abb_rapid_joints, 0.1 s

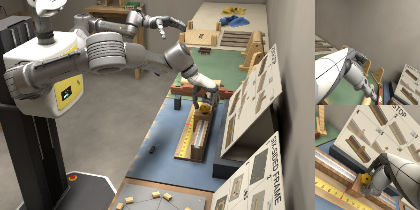R joints 112 38 -104 104 70 -62 98, 689 17 120, 0 -2 -100, 100 1 0, 30, tips 13 19 134, 16 83 136, 7 46 78, -11 43 69. L joints -57 74 53 139 29 -22 126, 461 479 265, 72 -59 -38, -69 -70 -22, 104, tips 9 10 133, 25 -112 135, 6 -113 135, -11 -113 131. Torso joints 579. Base. Camera 808 -1088 750, -24 84 -49, 97 26 -2
T_ROB_R: MoveAbsJ [111.5,37.8,-104.2,104.0,69.9,-61.7,97.6], vmax, fine, tool0;
T_ROB_R: g_MoveTo 29.7;
T_ROB_R: Set_thumb [13.3,18.7,134.0];
T_ROB_R: Set_index [16.1,82.7,136.0];
T_ROB_R: Set_middle [6.7,46.5,78.0];
T_ROB_R: Set_ring [-10.9,43.4,69.2];
T_ROB_L: MoveAbsJ [-56.5,74.3,52.6,139.1,29.1,-22.1,126.5], vmax, fine, tool0;
T_ROB_L: g_MoveTo 103.7;
T_ROB_L: Set_thumb [8.8,9.9,133.1];
T_ROB_L: Set_index [24.9,-112.5,134.8];
T_ROB_L: Set_middle [6.5,-112.5,135.3];
T_ROB_L: Set_ring [-11.3,-113.2,131.3];
Set_torso [579.4];
Set_base [0.0,0.0,0.0];

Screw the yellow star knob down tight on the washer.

T_ROB_R: MoveAbsJ [108.6,43.2,-103.0,104.5,70.8,-45.3,70.9], vmax, fine, tool0;
T_ROB_R: g_MoveTo 29.5;
T_ROB_R: Set_thumb [13.3,18.9,133.9];
T_ROB_R: Set_index [16.1,81.8,135.0];
T_ROB_R: Set_middle [7.0,47.2,80.1];
T_ROB_R: Set_ring [-11.0,43.6,70.5];
T_ROB_L: MoveAbsJ [-56.5,74.2,52.4,139.0,29.0,-22.1,126.5], vmax, fine, tool0;
